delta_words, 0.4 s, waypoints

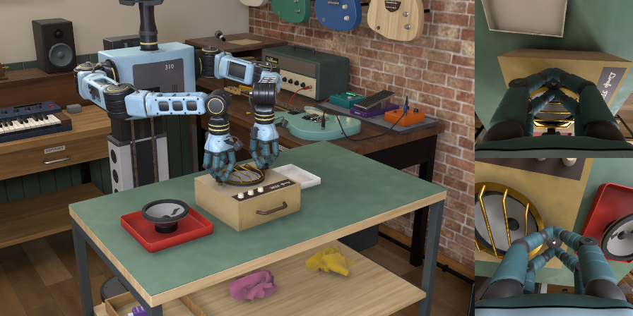R -59 648 1564, 0 100 0, -71 0 -71, 0, tips 18 -4 130, 19 3 130, -19 5 130, -19 -2 130. L 75 648 1660, 0 100 0, 61 0 -79, 0, tips 19 3 130, 19 -5 131, -19 -3 130, -19 5 130. Base. Camera 770, 0 36 93, 100 1 0

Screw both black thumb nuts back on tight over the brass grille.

R up 1 cw 63t500514492i500479487m500478488r500522487 L left 1 cw 63t500487493i500523486m500520488r500480488 B500500500
